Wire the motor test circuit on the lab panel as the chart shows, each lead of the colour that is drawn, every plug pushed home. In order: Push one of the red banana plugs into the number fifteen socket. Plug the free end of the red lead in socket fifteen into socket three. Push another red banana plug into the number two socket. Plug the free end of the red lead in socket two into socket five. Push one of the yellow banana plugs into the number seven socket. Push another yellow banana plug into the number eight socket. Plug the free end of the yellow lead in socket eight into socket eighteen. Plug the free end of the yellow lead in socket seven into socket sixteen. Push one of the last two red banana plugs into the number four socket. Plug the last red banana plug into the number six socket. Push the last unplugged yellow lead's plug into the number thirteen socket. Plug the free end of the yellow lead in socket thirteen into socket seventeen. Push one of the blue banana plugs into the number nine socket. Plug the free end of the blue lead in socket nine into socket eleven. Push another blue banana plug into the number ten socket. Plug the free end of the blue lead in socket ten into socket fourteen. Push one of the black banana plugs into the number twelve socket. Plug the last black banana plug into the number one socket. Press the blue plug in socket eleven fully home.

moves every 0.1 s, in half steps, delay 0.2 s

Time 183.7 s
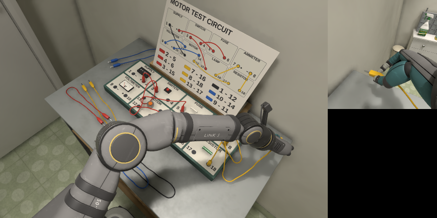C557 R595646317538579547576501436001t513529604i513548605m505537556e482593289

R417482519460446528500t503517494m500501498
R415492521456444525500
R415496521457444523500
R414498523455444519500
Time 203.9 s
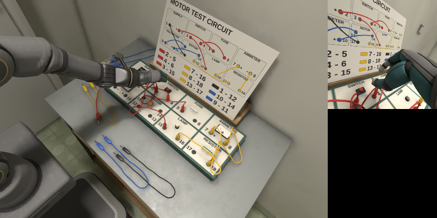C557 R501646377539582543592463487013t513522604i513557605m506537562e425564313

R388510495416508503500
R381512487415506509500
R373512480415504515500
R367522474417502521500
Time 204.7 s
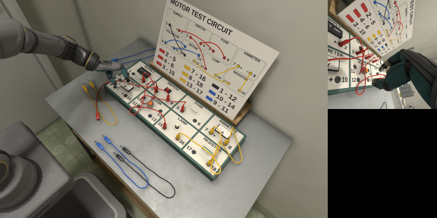C557 R466651371535587465594469516013t513522604i513557605m506537562e414566322

R390618467444498529500
R404604470452498527500
R423582475463498522500
R451552483477498515500
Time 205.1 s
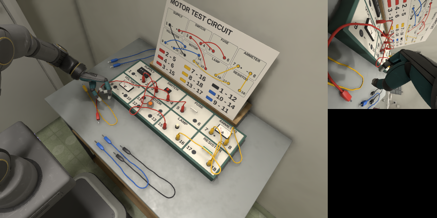C557 R448667365524575439596489524013t513522604i513557605m506537562e413573331

R475528490
hold
hold
hold
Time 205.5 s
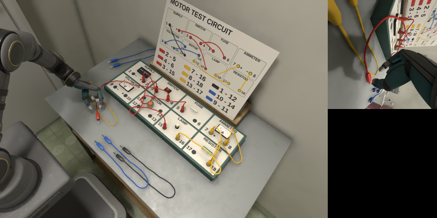C557 R440675363519568429597499526013t513522604i513557605m506537562e413580337

hold
R502506494
R505514486
R507522478
R508528474498498500500t500502500i500498500
R508528474t500504500i500496500
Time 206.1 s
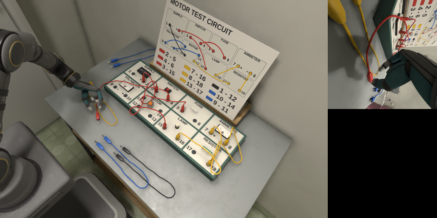C557 R440676362519568429597500526013t513522604i513557605m506537562e413581337

R507526478i500496500
R507518484t500504500i500496500
Rt500503500i500496500
Rt500503500i500496500
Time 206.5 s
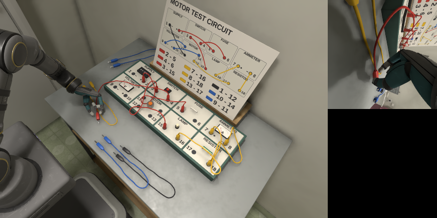C557 R441680358520568429596500527009t513524604i513554605m506537562e413582338

Rt500503500i501496500
Rt500503500i501495500
R500498496t500499500i501497500
R502480496502502502500t500506498i501492497m500500499
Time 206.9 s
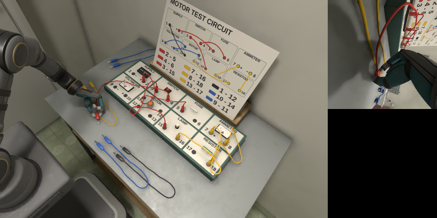C557 R441681358520568429596499527004t513527604i513551606m506537562e414582338

R508452494504502502500t501514495i503485494m500500497
R528412496514504505500t501519494i503481492
R549380493522506505500t502518494i503483493m500500497
R571360490530510508500m500500497
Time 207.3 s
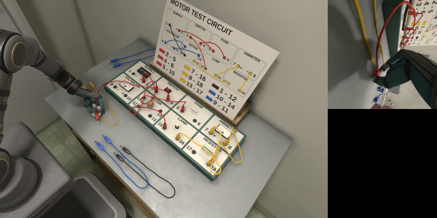C557 R442679357520568429596500526002t513528604i514548605m506537561e414581337

R585358487536512508500
R605380482546514509500t503517494m500500497
R623412479556516509500
R638448476562520510500
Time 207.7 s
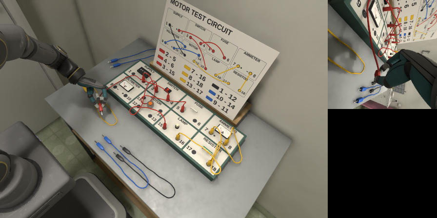C557 R450661357514577438597500523001t511529604i514548605m506537558e415566323

R646472477566520508500m500500498
R648488477568520506500
R648494475568520504500
R646496475570520502500t502517494m500501498
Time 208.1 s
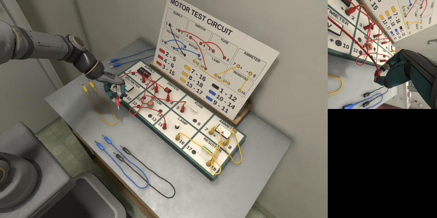C557 R468650355505593463599500513001t511529604i514548605m506537555e416559308

R646498475570522500500
R646500475570522498500
R646500475570522496500
R646502475568520496500
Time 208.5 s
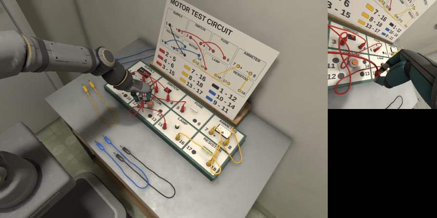C557 R490650353500600497600500503001t511529604i514548605m506538553e420558303

R644502476568520494500
R644504476569520492500
R642510476569522490500
R629534480563520488500
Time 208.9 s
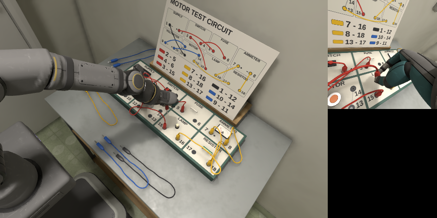C557 R512650351502595532600500492001t510529604i514548605m506538553e430562300

R609562482553518489500e586576505
R573582488537512492500e571572520
R540584494
R516564499
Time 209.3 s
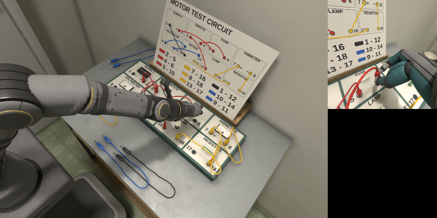C557 R532653349511579560598500482001t510529604i514548605m506538553e443570298

hold
hold
hold
hold
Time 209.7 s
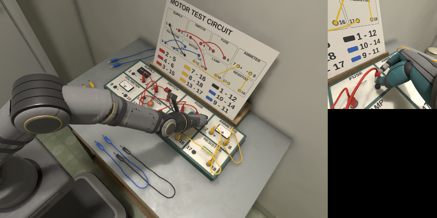C557 R537663348514573567598500479001t510529604i514548605m506538553e450578301

hold
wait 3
Rt502517494i503482492
hold
hold
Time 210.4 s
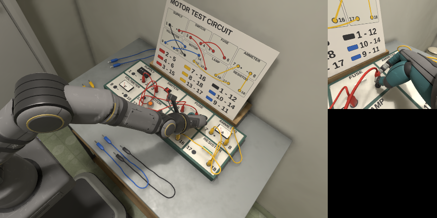C557 R537664348514573567598500479001t510529604i514548605m506538553e450578301

hold
hold
Rt507516495i502484493
hold
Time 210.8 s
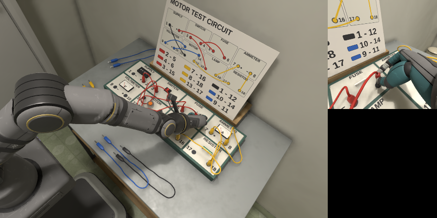C557 R537664348514573567598500479000t506530603i515546605m506538553e450578301

R498502502500500502500t508517494
R496502502500500504500
R492504502502500508500
R492504500502500508500
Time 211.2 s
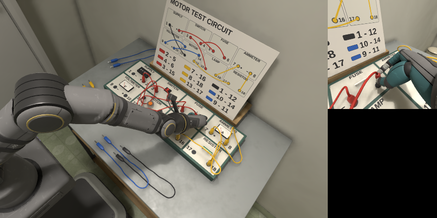C557 R537664348514573567598500479001t506529604i514546605m506538553e450578301

R492506500
R496508500500500504500
R498510502500500504500t509517494
R502510502500500506500
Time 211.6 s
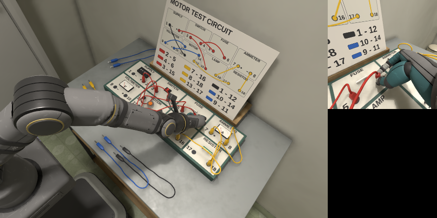C557 R536664349512573567598504479000t506529604i514547605m506538553e450578300

R504512502501498514500
R508512500503498524500
R512510499502500530500
R516508495502502530500
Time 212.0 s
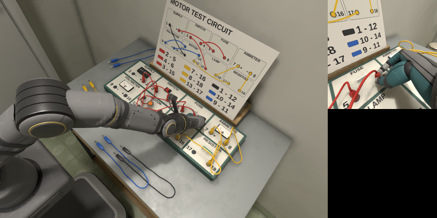C557 R536666349509574567597507479001t508529604i514547605m506538553e452579298

R516506495503502524500
Ri502486494
hold
R500504500
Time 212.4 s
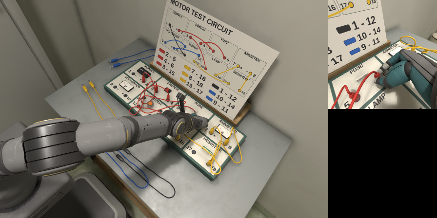C557 R537667349499574568595521479002t509528604i514546605m506538553e458586283

hold
hold
R500504502t506523491i503482491
R500506502t507533483i505472483
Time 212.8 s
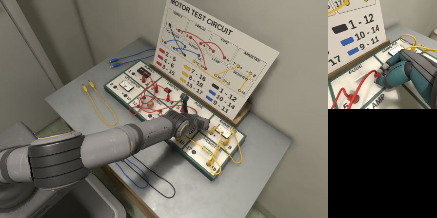C557 R538667348496573568595524479002t510528604i515546605m506538553e459589280

R500512502t508536480i506470480
R500516500t509536480i507469480
R500522500
R500526500
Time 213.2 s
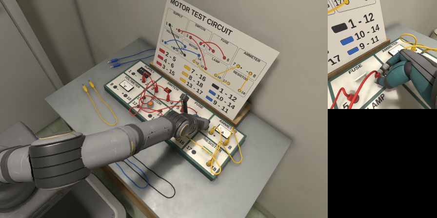C557 R538668349496573568595524479000t508529604i514546605m506538553e459589280

R500530502
R500530502
hold
Rt507528487i504476486
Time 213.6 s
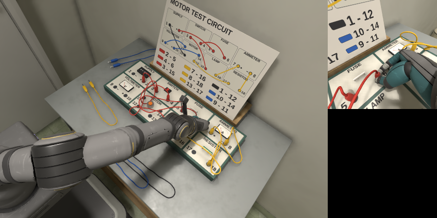C557 R538670348497573568595524479000t508529604i514545605m506538553e460590281

R498512502t502510497i501491497
R498504502t500499500i500501500
R498502502i499502500
Rt500499500i499502500
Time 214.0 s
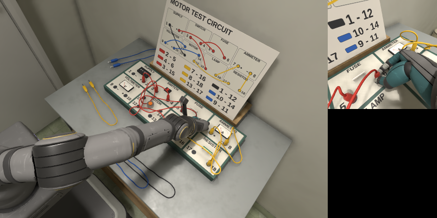C557 R538671348497573569595524479001t508528604i515545605m506538553e460591281

Rt500498500i499501500
Rt501495500i500505500m500500501
Rt503494500i499508499m500499505
R500498500t504496500i499509499m500499504
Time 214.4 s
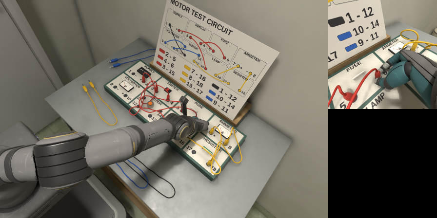C557 R538671349496573568595524479005t508527604i514549605m506538553e460591281

Ri499505500m500499506
Rm499499505
R500498500
Rt501500501m500500503
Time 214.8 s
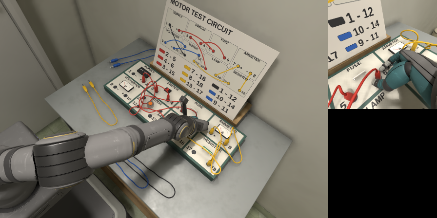C557 R537671349496573568595524479013t511522604i513557604m506537557e460591281

Ri500499500
R502498500
Rm500500501
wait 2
R501478486
R498452472
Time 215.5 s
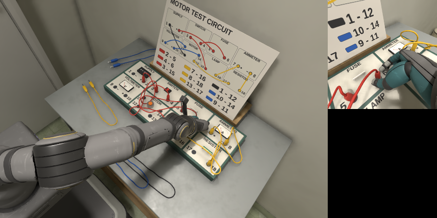C557 R538671348496573568595524479013t513522605i513557605m506536562e460591281

R488414461496498502500
R472390466490496505500
R438388500477490509500
R401404540463486512500e440410530
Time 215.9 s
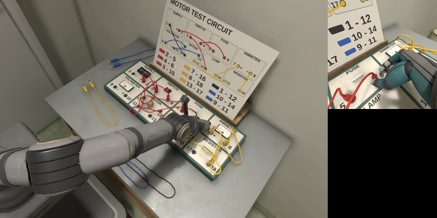C557 R538665345496573568595524479012t513522605i513557605m505536562e458588277

R367436572451484507500
R347466585442484499500
R336488588443480481500
R332498588452476463500
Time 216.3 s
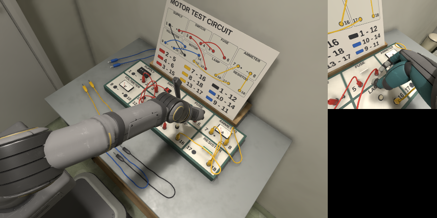C557 R526651347490582556595525480012t513522605i513557605m505536562e450576277

R336498594473468450500
R340498599493460446500
R344498601515452455500e424466538
R344500599528448468500e449478515
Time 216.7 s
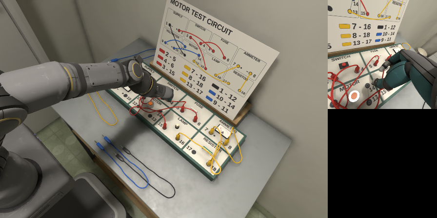C557 R501650360498595532599507486012t513522605i513557605m505536562e435563293

R342500591537446482500e470486498
R339502581540446496500e486492491
R334508566540446508500e503498484
R333520552537446518500
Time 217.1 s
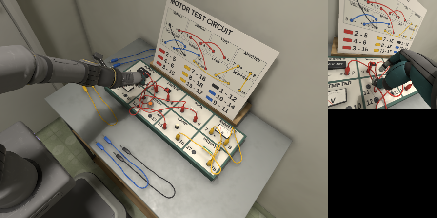C557 R478649374509590542598485511012t513522605i513557605m505536562e425559297

R344552537533452524500
R356582524526456528500
R369608512522462531500
R379618505516464531500
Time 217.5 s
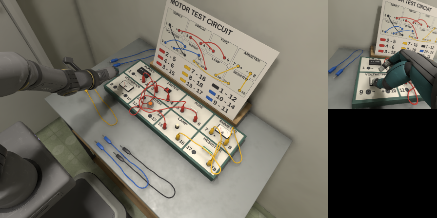C557 R453652384491581558593486534012t513522605i513557605m505536562e428559296

R398608498512472529500
R418590495509478523500
R448558495505486516500
R472532496
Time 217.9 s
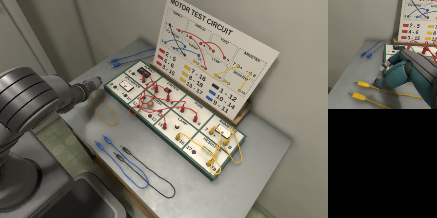C557 R433668385468572561586495550012t513522605i513557605m505536562e447574300

hold
hold
hold
hold
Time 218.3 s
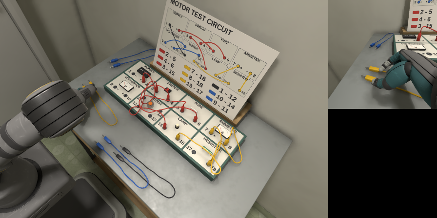C557 R426675384460568561583500556012t513522605i513557605m505536562e453583302

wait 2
R498506504
R496514508
R493524516
R491530519t500504499i500499500
R489530519t500506499i500496500
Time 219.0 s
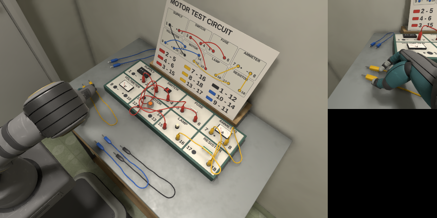C557 R426676385459568561583500556012t513522605i513557605m505536562e454584302

R491526515t500506500
R493518510i500496500
Rt500503500i500496500
Rt500504500i500496500
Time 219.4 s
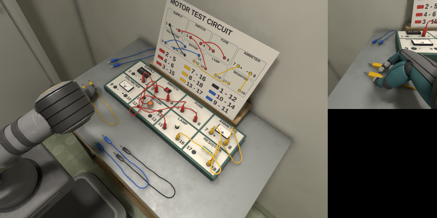C557 R424680388459568561583500556007t513526604i513554605m505536562e455589307

Rt499504500i500496500
R500502500500498500500t499505500i500495500
R500498500t499504499i500496499
R502478500498500500500t500510496i502490496m500500498
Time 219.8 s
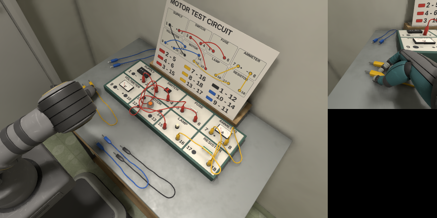C557 R424681388459568561583500556003t514529605i513552606m505536562e455590308

R508450496496500498500t501516493i503484493m500500497
R525408491488504491500t501514494i503486494
R541378480479504485500t500509497i501492497m500500497
R556358473469506480500t500507498i500494498m500500497
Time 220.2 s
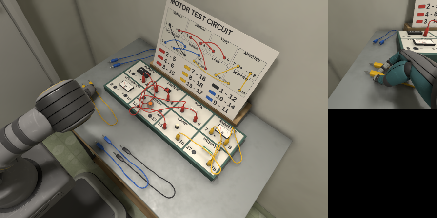C557 R424679388459569560583500556000t513530604i513550605m506536561e454588307

R562358468463508478500t500508497i500492497
R558388469463508480500t501510497i501490497m500500497
R550428473467508482500t501512496i502488496
R545460477471506484500t501514495i502487495m500500497
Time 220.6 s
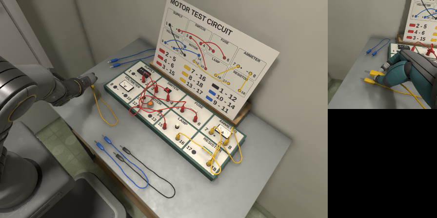C557 R432660385467579552584500554001t513530604i513550605m506537558e434563298

R545474481473506484500t502515494i503485494
R545478481475504484500t502514495i503487495m500500498
R549482481473506484500t502512496i502489496m500501498
R551488477471506484500t501510497i501490497
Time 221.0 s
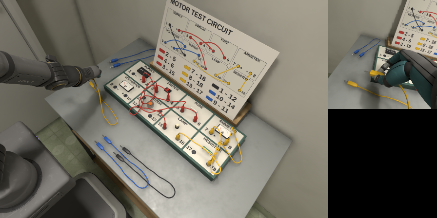C557 R440652380477589539586500550000t513530604i513550605m506537555e412554296

R556494475467506482500t501506498i500494498
R562500470459506482500
R576500462451508477500
R591500455443510475500t501508497i500492497
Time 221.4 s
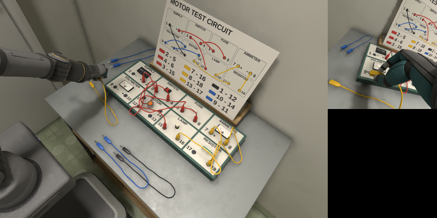C557 R448650377487595527588499547001t514530604i514550605m506538553e409554296

R599500446438512472500t501510497i501491497
R602500434434514472500t501511496i501489496
R601500422434514472500t501513495i502487495
R599500412434512472500t501514495i502486495
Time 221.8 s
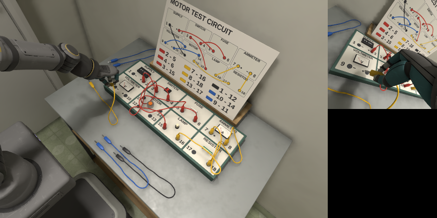C557 R460650371500600501590500543001t514530604i513550605m506538553e414555299

R600502404433512474500t502516494i503484494
R602506404431512474500
R603516412431512474500
R590540429441512478500
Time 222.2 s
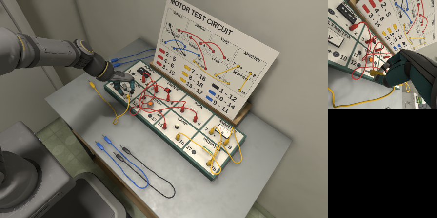C557 R476650357513594467593501537000t514531604i513550605m506538553e421558303

R565574456457508483500
R541588488
R523578521
R515552549
